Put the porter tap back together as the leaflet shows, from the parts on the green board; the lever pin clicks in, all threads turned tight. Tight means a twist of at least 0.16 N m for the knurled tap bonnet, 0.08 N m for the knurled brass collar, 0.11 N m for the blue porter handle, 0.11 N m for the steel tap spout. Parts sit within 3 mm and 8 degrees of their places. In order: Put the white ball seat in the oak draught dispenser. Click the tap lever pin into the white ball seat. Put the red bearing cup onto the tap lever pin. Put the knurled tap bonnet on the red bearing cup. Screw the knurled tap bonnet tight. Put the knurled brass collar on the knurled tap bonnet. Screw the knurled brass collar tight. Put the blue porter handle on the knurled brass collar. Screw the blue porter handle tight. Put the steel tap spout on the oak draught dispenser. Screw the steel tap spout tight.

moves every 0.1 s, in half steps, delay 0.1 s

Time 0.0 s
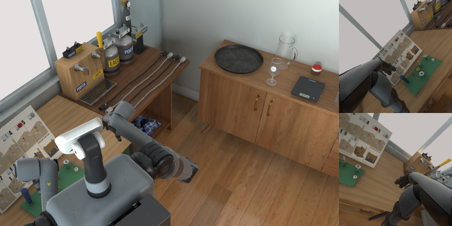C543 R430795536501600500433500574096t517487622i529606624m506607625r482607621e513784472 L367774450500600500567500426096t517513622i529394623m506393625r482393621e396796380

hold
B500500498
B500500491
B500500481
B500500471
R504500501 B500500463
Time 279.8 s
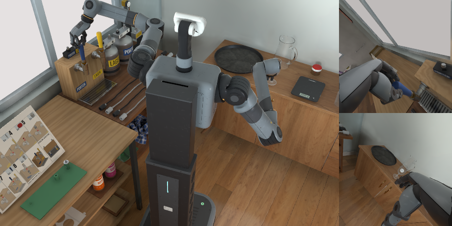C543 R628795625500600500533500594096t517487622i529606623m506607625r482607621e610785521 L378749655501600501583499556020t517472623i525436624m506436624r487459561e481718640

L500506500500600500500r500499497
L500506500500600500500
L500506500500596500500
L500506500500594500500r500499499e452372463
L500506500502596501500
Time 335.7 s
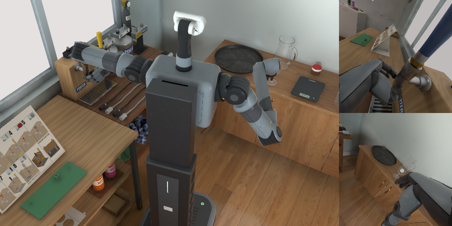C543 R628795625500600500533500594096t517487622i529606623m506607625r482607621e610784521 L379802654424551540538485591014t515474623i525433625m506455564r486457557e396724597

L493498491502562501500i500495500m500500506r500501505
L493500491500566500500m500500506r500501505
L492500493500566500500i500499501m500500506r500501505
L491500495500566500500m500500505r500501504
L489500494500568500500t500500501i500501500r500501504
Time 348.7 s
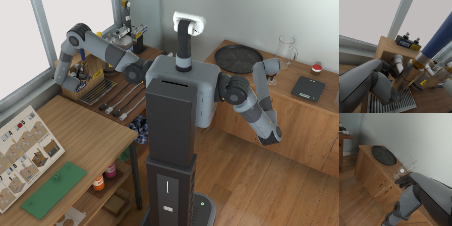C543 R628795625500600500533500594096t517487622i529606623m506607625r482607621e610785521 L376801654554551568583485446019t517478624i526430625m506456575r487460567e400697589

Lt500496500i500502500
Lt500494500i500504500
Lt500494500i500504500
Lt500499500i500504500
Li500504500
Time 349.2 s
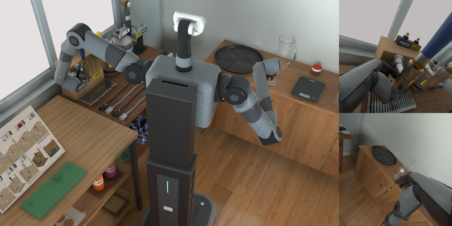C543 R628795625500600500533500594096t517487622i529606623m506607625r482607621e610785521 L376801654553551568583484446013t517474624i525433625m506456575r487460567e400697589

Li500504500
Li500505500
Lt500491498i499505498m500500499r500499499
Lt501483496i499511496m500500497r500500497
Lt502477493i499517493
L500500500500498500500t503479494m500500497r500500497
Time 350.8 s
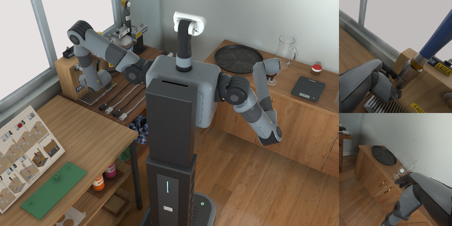C543 R628795625501600500533500594096t517487622i529606623m506607625r482607621e610785521 L378801653482550584594484529009t515472623i525438624m506456565r487459557e401695589

L509498505499432502500
L508498507501432503500
L507498509501432503500
L507498509499434502500
L507498509500442500500
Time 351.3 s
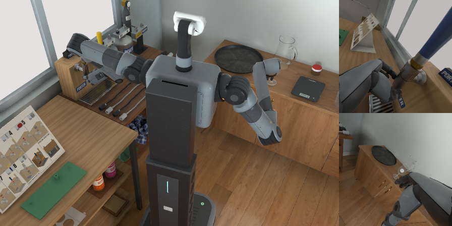C543 R628795625501600500533500594096t517487622i529606623m506607625r482607621e610785521 L378801654436551558559485579009t516472623i525438624m506455564r486458556e396714593

L505498508502454501500
L505498504501474503500
hold
hold
Lt504485496i499514495
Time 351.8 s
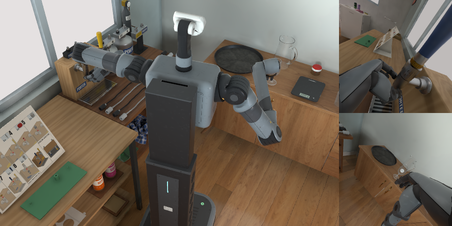C543 R627795625501600500533500594096t517487622i529606623m506607625r482607621e610785521 L379801654420551533529485594009t516471623i525437625m506455564r486458556e397726598

L502498501500498500500t501495499i499505499
Lt500501500i500499500
L500498500500504500500t500501500i500499500
L499500497502520501500t500502500i500499500
L496500494502536501500t500503500i500499500
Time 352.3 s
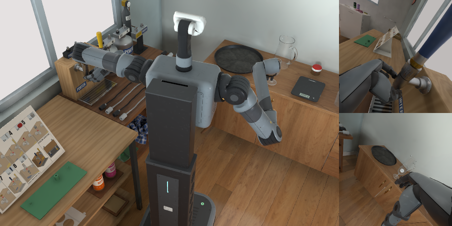C543 R628795625500600500533500594096t517487622i529606623m506607625r482607621e610785521 L379801654421551535532485594012t516473623i525434625m506455564r486458556e397726598

L495500492500552500500t500505500i500497499m500500502r500501502
L492498493500562500500t501504500i501496499m500501505r500501505
L492500493500566500500i500497500m500500506r500502506
L492500493500566500500m500500506r500501506
L492500493500566500500m500500506r500500505
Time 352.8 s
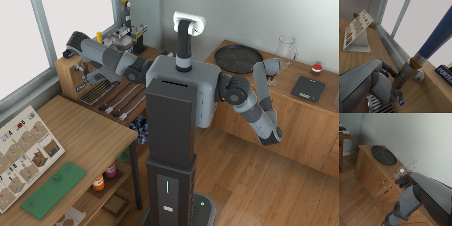C543 R628795625500600500533500594096t517487622i529606623m506607625r482607621e610785521 L378801654450550570575485564018t516477623i526430625m506456569r487460562e396709591

L491500495501568498500
L488500498501568498500r500500502
L488500498500568500500m500500501
L488500498500568500500
L487500500498568499500
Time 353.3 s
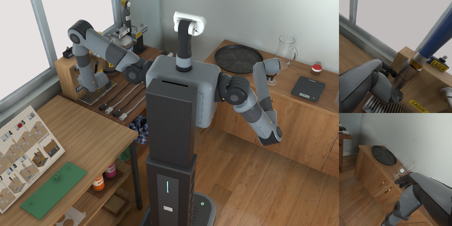C543 R628795625500600500533500594096t517487622i529606623m506607625r482607621e610785521 L378801654501550587599485507018t517478623i526430625m506456574r487460566e401694589

L487500501498568499500
L486500503500566500500
L489500502500556500500
L492500504499544497500
L495498502498526499500
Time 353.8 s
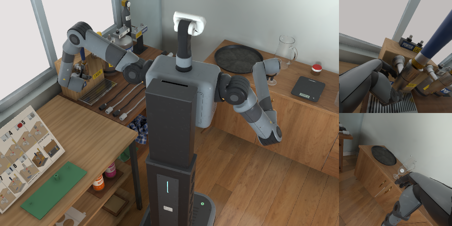C543 R627795625500600500533500594096t517487622i529606623m506607625r482607621e610785521 L376801654548551572587485453018t517478623i526430625m506456575r487460566e400696589

L498498499500510500500
hold
hold
Lt500498500i500503500
Lt500495500i499505500
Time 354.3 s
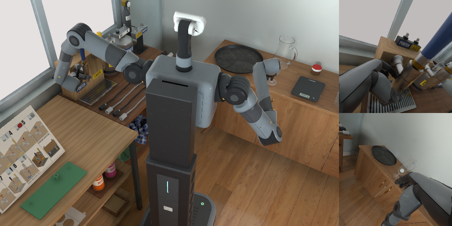C543 R628795625500600500533500594096t517487622i529606623m506607625r482607621e610785521 L376801654554550568583485446018t517478623i526430625m506456575r487460566e400697589

hold
Lt500501500i499505500
Li499505500
L499500502i499505500
Lt501497500i500503499
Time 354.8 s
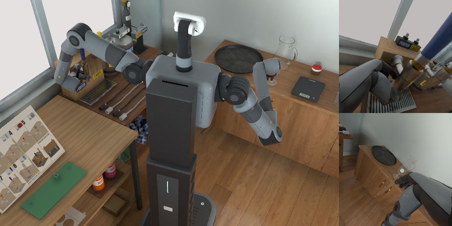C543 R628795625500600500533500594096t517487622i529606623m506607625r482607621e610785521 L376801654554550568583485446014t516476623i525437625m506456575r487460566e400697589

Lt501490498i499508497m500500498r500500498
L503500499500496500500m500500497r500500497
L503500497500482500500m500500497r500500497
L505498498500464500500t501491498i499509497m500500497r500500497
L508498496500448500500m500500497r500500497
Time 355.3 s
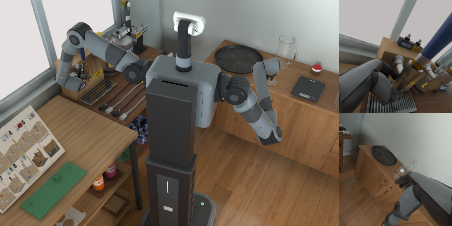C543 R628795625501600500533500594096t517487622i529606623m506607625r482607621e610785521 L376801654547550573587485454011t516474623i525439625m506456571r487460563e400696589

L510498497500438500500i499510497m500500497r500500497
L511498498500434500500t502490498i499511496m500500497r500500497
L511498500501434503500t503488498i499513496m500500497
L511498500501434503500t503486497i499515494m500500497r500499498
L512498502500432500500t504485496i499517493m500500497r500499498
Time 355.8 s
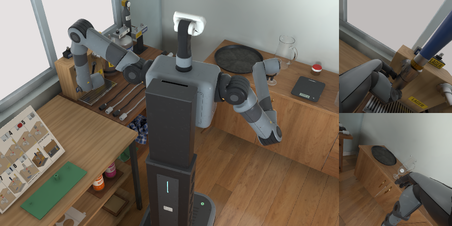C543 R628795625501600500533500594096t517487622i529606623m506607625r482607621e610785521 L377801653499550586598485510009t516473623i525439625m506456567r487460559e402693589

L511498504500432500500t503483495i498519492
L511498504499432502500t504483495m500499498r500499499
L511498504501432503500
L511498506502432501500r500499499
L510498508500432500500
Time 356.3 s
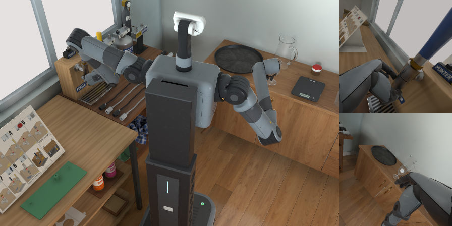C543 R627795625501600500533500594096t517487622i529606623m506607625r482607621e610785521 L378801653444551565568484571009t516473623i525439625m506455563r487458557e396709591

L510498508499434502500
L510498508501442503500e503570531
L508498507501454503500
L506498507502474501500
hold
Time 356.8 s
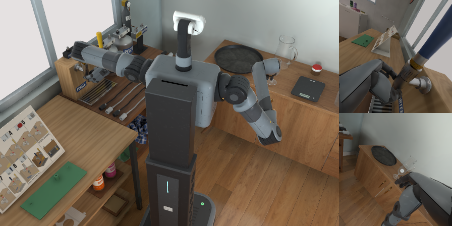C543 R627795625501600500533500594096t517487622i529606623m506607625r482607621e610784521 L378801654421551534530485594009t516472623i525439625m506455563r486457556e396724597

hold
L504498501
Lt502487497i499514495
Lt501496499i500505498
Lt500501500i500499500
Lt500501500
L502498501501502503500t500502500i500499500
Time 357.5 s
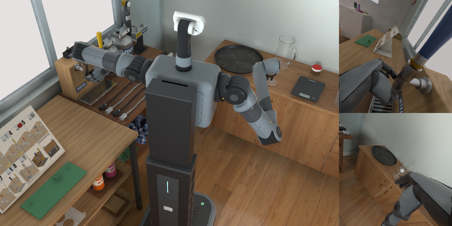C543 R627795625501600500533500594096t517487622i529606623m506607625r482607621e610784521 L379801654421551533529485594012t516474623i525436625m506455563r486457556e397725598

L500500500501518503500t500503500i500499500
L497500497502536501500t500505500i500495499m500501502r500501502
L494498493502552501500t500503500i500495499m500501505r500501505
L492498493500562500500i500495500m500500506r500501505
L492498493500566500500i500498500m500500506r500501506
